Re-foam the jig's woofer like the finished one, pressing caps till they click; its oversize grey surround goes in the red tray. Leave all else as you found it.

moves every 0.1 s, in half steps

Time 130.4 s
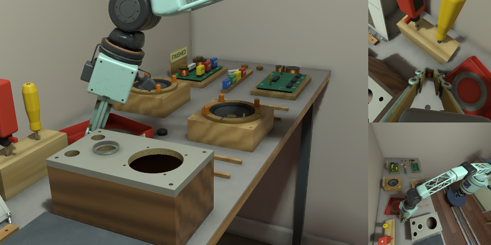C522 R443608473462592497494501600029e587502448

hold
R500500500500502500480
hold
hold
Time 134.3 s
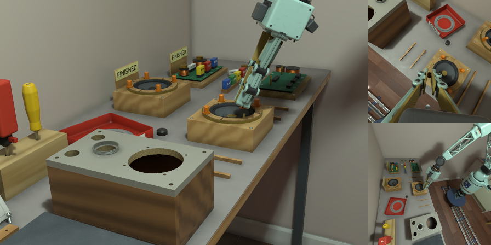C522 R533584501461592496495502600012e638422465

R502512501
R500506500
hold
hold
R500502500
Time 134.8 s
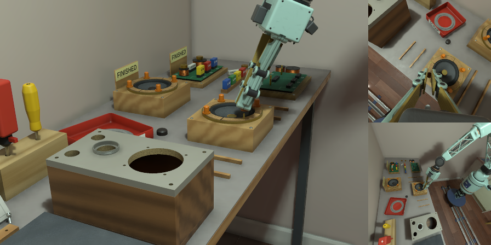C522 R533585501462592497494501600012e638422465

R500504500
R499508502
R497514500
R498518499
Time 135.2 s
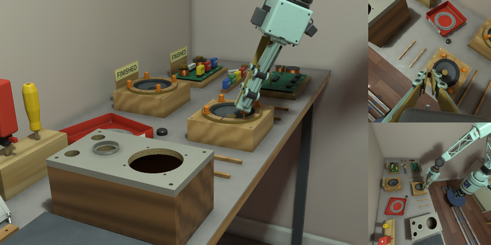C522 R533587501462593496494502600012e637424466

R500522500503500500500
R500526500
R498528499
R498528499
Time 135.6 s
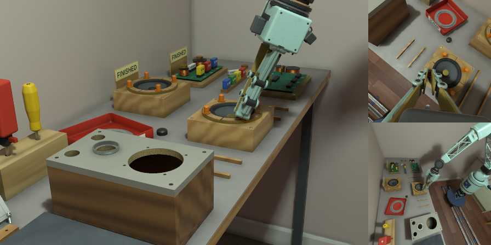C522 R533591501462592498495500600012e635425466

R497536500
R496542499
R496546499
hold
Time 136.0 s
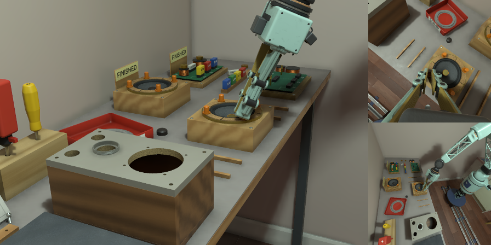C522 R533591501461592498495500600012e635426466

hold
R496540499
R498534499
R498522499
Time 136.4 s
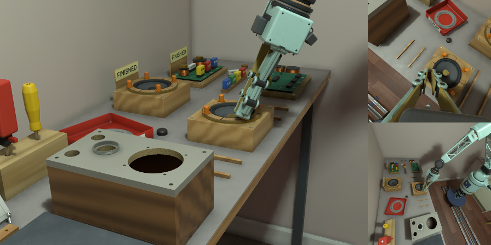C522 R533591501461592498495500600012e635426466

R500512500
R501504498
R503500500497500500514
R502498501
